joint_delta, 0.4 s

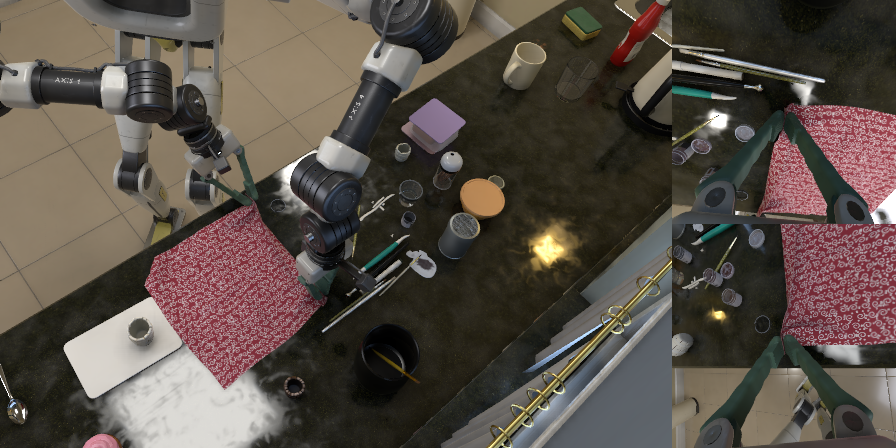R joints 96 -17 -91 85 -60 -30 -46, 388 292 28, 14 51 -85, 73 -63 -26, 1. L joints -42 138 34 91 -50 15 2, 575 462 21, 1 2 -100, 72 -69 -1, 1. Torso joints 485. Camera 1053 414 1065, -52 6 -85, -8 99 12

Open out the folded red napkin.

R500500500500500500500499 L500499500500500500500514
